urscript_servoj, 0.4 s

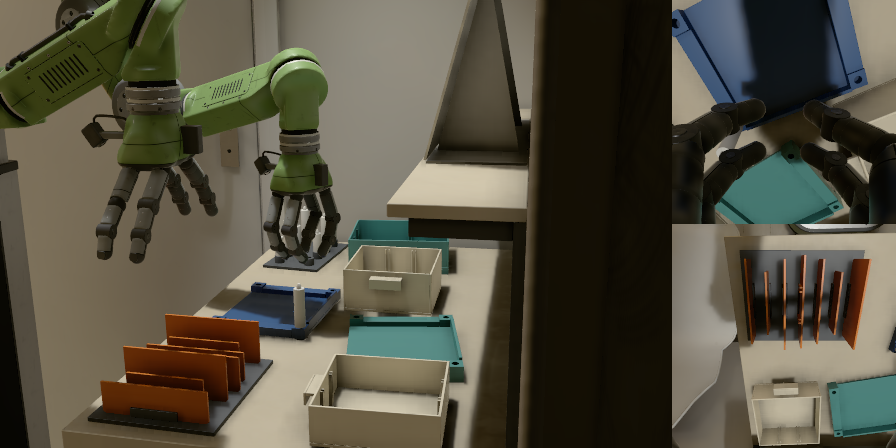R joints 8 -37 71 82 115 154 17, 391 -241 205, 0 0 -100, 0 100 0, 126, tips 18 -101 127, 18 102 129, -18 102 129, -18 -102 129. L joints -20 -1 32 75 132 132 34, 474 54 114, 1 0 -100, 47 89 0, 26, tips 18 21 146, 18 -21 146, -18 -21 146, -18 21 146. Torso joints 809. Base. Camera 794 -1053 447, -23 94 -25, 97 23 -2
servoj([0.1390, -0.6521, 1.2337, 1.4237, 2.0115, 2.6805, 0.3008]) # right
rq_move(0) # right
set_thumb([0.018, -0.101, 0.127]) # right
set_index([0.018, 0.102, 0.129]) # right
set_middle([-0.018, 0.102, 0.129]) # right
set_ring([-0.018, -0.102, 0.129]) # right
servoj([-0.3497, -0.0259, 0.5510, 1.3118, 2.2985, 2.3047, 0.5930]) # left
rq_move(201) # left
set_thumb([0.018, 0.021, 0.146]) # left
set_index([0.018, -0.021, 0.146]) # left
set_middle([-0.018, -0.021, 0.146]) # left
set_ring([-0.018, 0.021, 0.146]) # left
set_torso([0.809])
set_base([0.000, 0.000, 0.0000])

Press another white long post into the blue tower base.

servoj([0.1376, -0.6506, 1.2325, 1.4234, 2.0109, 2.6795, 0.3024]) # right
set_thumb([0.018, -0.102, 0.126]) # right
set_index([0.018, 0.102, 0.128]) # right
set_middle([-0.018, 0.102, 0.128]) # right
set_ring([-0.018, -0.102, 0.128]) # right
servoj([-0.1326, -0.2281, 0.6328, 1.4692, 2.2367, 2.3849, 0.5186]) # left
set_index([0.018, -0.022, 0.146]) # left
set_middle([-0.018, -0.022, 0.146]) # left
set_base([0.000, 0.000, -0.0001])
